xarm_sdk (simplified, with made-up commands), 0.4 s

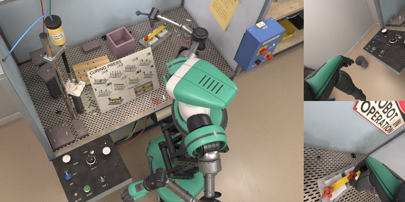R 35 -797 172, 0 1 -100, -39 -92 -1, 6, tips 16 32 124, 16 61 126, 7 45 63, -10 43 56, -22 42 51. L 410 314 254, 0 0 -100, -100 0 0, 96, tips 15 12 123, 21 -106 124, 4 -106 125, -13 -107 122, -28 -104 102. Base. Camera 490 709 1758, -16 -49 -86, -97 25 4
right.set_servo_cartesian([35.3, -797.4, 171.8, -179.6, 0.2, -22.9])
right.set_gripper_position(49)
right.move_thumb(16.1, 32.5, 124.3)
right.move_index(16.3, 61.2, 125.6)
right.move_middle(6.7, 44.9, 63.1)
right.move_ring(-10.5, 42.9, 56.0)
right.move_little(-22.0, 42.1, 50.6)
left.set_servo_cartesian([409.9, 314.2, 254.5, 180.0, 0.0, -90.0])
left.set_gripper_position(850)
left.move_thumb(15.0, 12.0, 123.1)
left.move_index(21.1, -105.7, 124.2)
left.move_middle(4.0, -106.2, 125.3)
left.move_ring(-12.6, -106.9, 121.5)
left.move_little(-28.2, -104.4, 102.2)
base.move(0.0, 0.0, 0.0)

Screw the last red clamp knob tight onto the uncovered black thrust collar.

right.set_servo_cartesian([-47.6, -844.9, 144.1, -179.9, 0.2, -20.0])
right.set_gripper_position(0)
right.move_thumb(18.2, 49.6, 119.0)
right.move_index(18.6, 44.2, 119.5)
right.move_middle(6.7, 45.0, 63.0)
right.move_ring(-10.7, 43.2, 55.9)
right.move_little(-21.6, 41.7, 51.0)
left.set_servo_cartesian([409.8, 314.2, 254.4, 180.0, 0.0, -90.0])
base.move(0.0, 0.1, 0.0)
